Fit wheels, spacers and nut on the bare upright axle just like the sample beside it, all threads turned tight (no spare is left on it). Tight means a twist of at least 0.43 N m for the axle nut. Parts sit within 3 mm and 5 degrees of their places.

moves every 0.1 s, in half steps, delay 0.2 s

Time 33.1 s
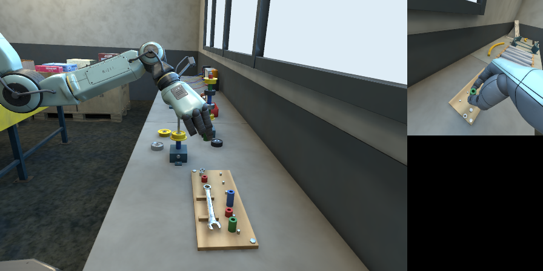C520 R501563421539590518543500410005t519537649i522567650m508554576r486552568e383539414

R466420556502474501500
R465420557502476501500
R465420557503476499500
R463424559503476497500
R462434561506478496500
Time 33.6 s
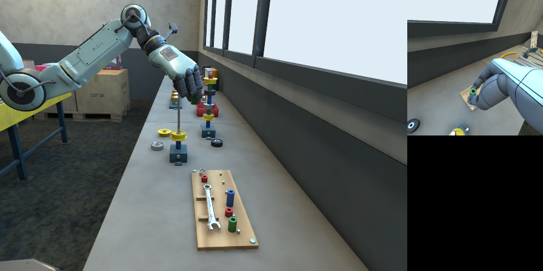C520 R491540436533590527563500422005t519537649i522567650m508554576r486552568e383538418

R463450559505482498500
R467476547503490499500
R477498532502496501500
R490504515t501511497i501490497
Rt501507498i501494498
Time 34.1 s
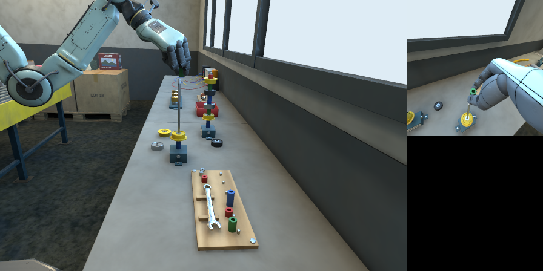C520 R481525452531588535575500434005t519537649i522567650m508554576r486552568e383537423

Rt501506499i501495499m500500501r500499501
Rm500500502r500499502
R499502502m500499503r500499502
R499506502
R500508500
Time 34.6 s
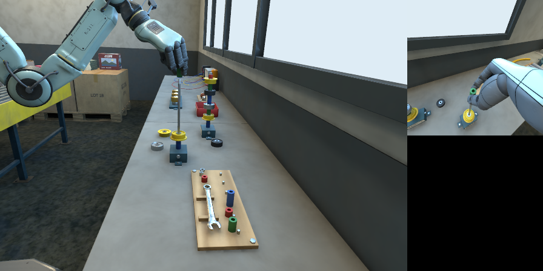C520 R480525454530588536576501434005t520537649i522568651m508554577r486551569e382537423

R500510500
R500510500
R500510500
R500510500
hold
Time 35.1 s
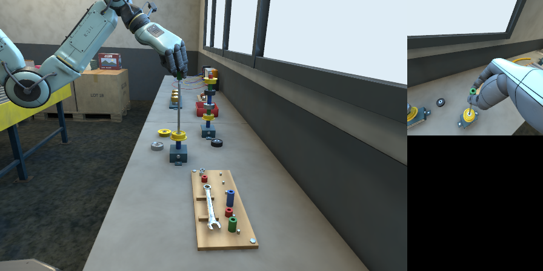C520 R480527454530588536576501435005t520537649i522568651m508553579r486551570e381538423

hold
hold
R500522500
R500548500
R500572500
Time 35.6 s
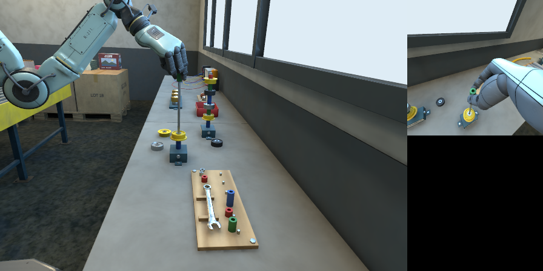C520 R480529454530588536576501435005t520537649i522568651m508553579r486551570e380538422

R500590500
R500600500
R500600500
R500596500
R498590499
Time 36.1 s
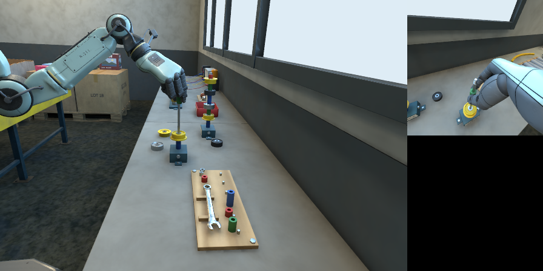C520 R480550454530589536576501435005t520537649i522568651m508553579r486551570e370544417

R498572499m500500501r500500501
R500548500t501507498i501493497
R500522500t501508498i501491497m500501499r500500499
Rt501506498i501494498r500500499
Rm500500499
